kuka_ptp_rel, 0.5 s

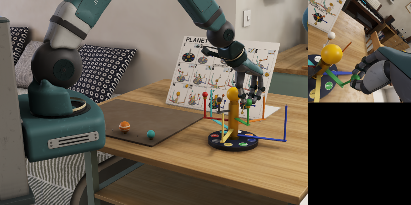R joints -2 29 111 3 0, 626 39 986, 0 0 -100, 100 4 0, 11, tips 15 32 124, 24 57 125, 6 59 125. Torso joints 677. Base. Camera -169 -1032 1372, 40 87 -29, 91 -42 -3

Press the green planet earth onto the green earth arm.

PTP_REL {A1 0.08, A2 1.76, A3 -0.27, A4 -1.37, A5 -0.06}
GRIP(0.2)
SET_thumb({thumb_x 2.3, thumb_y 10.7, thumb_z -6.1})
SET_index({index_x -1.0, index_y -4.3, index_z -1.5})
SET_middle({middle_x -0.7, middle_y -4.8, middle_z -1.8})
